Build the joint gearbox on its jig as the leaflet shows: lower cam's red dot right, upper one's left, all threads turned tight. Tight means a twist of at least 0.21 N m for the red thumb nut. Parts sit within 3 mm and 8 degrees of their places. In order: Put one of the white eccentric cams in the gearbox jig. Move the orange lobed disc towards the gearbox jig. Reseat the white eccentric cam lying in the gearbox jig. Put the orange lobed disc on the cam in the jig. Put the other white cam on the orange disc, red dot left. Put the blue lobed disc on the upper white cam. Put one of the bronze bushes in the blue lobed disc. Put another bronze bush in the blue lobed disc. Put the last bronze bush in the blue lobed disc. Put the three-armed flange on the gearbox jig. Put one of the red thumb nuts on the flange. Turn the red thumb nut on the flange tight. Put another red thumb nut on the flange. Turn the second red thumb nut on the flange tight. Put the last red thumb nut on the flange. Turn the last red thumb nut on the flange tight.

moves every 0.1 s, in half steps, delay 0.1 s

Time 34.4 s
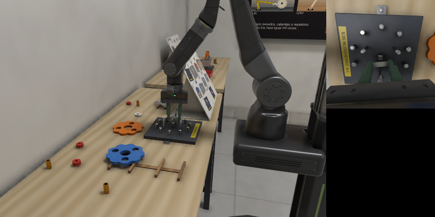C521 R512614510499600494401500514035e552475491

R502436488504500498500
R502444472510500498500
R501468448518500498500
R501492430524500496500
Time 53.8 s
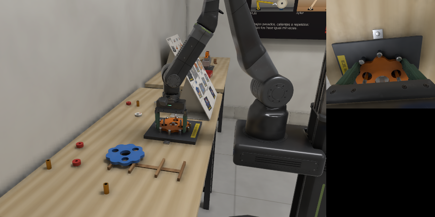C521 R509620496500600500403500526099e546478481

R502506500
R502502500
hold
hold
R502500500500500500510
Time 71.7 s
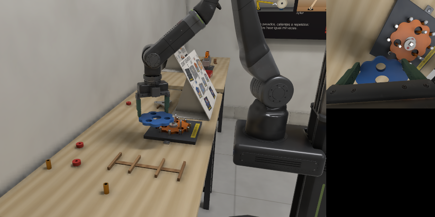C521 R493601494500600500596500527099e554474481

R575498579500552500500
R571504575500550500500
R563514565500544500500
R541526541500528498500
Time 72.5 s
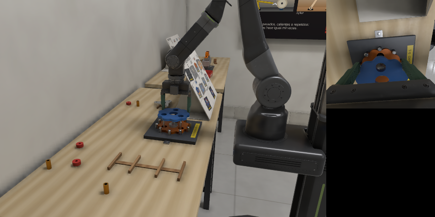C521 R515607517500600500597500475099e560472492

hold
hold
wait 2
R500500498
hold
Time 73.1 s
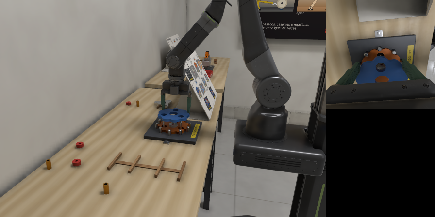C521 R515607516500600500597500475099e560472492

hold
hold
R502514500
R502530500
R500536500
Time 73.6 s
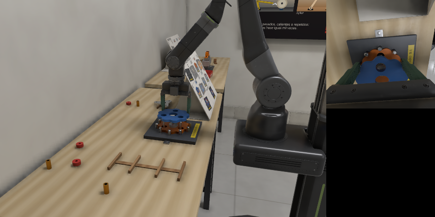C521 R514609516500600500597500475099e558472492

R500530498
R502516498
hold
R504498500
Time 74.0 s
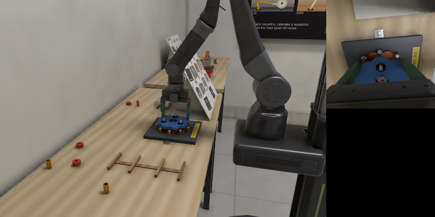C521 R514615516500600500597500475099e552475493

hold
hold
hold
R502502500
R500506500
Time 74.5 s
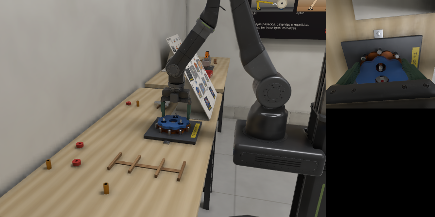C521 R514615516500600500597500475099e552475493

R500508500
R502508498
R502512498500500500500
R502514500
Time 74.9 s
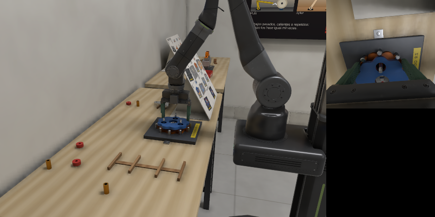C521 R514617516500600500597500475099e550476493

R500508500
hold
hold
R502498500
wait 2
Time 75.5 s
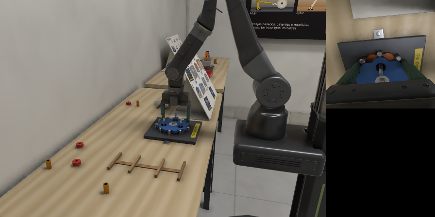C521 R514619516500600500597500475099e549477494

hold
R500500500500500500510
R500500500500500500506
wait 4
R502496498
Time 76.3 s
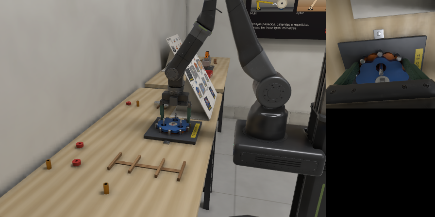C521 R514619516500600500597500475105e548477494

R502478498
R504456500
R502436502500498500500
R496422502500496500487
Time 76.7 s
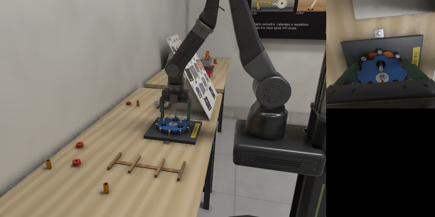C521 R514614516500600500597500475105e553475493

R468432513500478500500
R436454527500456500471
R413478539500440498500
R405494546500434498460
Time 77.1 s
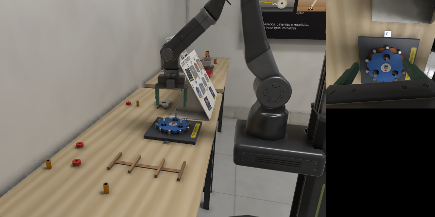C521 R507600519500600500600500492105e561471492

R411500558500436500476
R423500571500442502490
R441500587500452502500
R458500599502462500493
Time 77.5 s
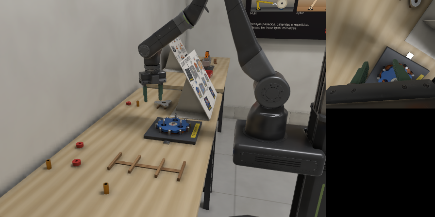C521 R487599532501600500592500539057e547479499

R464498603502466500500
R464498601500466502492
R464500601500466502500
R464500603502466500493
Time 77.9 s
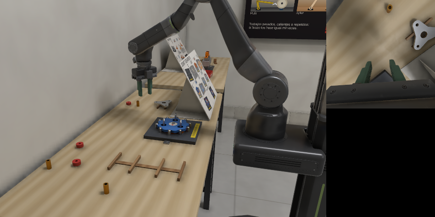C521 R478599554501600499577500563042e539487510

R466508599502466500500
R468518593502468500500
R475542574502476502500
R483564550500484502500
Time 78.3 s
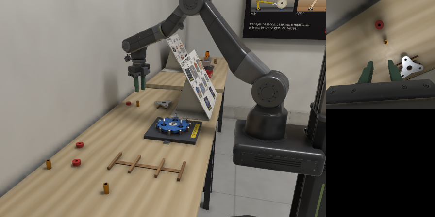C521 R470602576501600500559500581035e531498523

R490564524500492500500
R498548506502498500497
R502526498
hold
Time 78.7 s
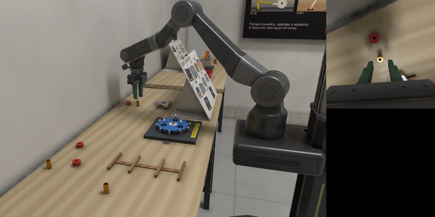C521 R467615583501600500552500585035e525508529

hold
hold
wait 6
R498506500
R494514500
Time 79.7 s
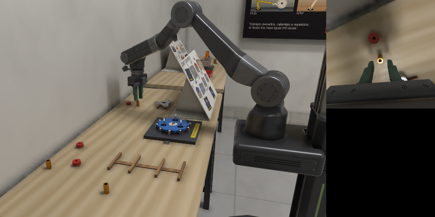C521 R467616583500600500553500585032e525508529

R496518500
R498514500
R502508498
hold
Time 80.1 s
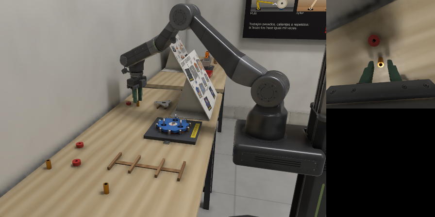C521 R466619583500600500553500585032e523511530

hold
R502498498500500500475
hold
hold
hold
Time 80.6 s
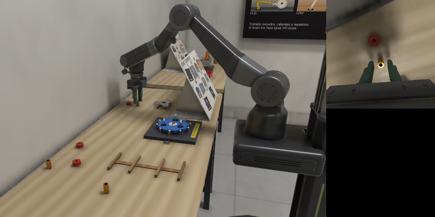C521 R466620583501600500553500585032e523511530

hold
hold
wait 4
R500474498
R500448498
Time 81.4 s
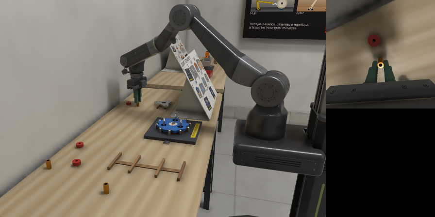C521 R466620583501600500553500585014e523511530

R502428496
R506420490
R514422472
R523432450
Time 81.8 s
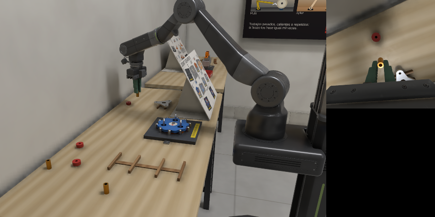C521 R467604582500600500553500585014e527504527

R533454425
R538476409
R542490403
R544496403
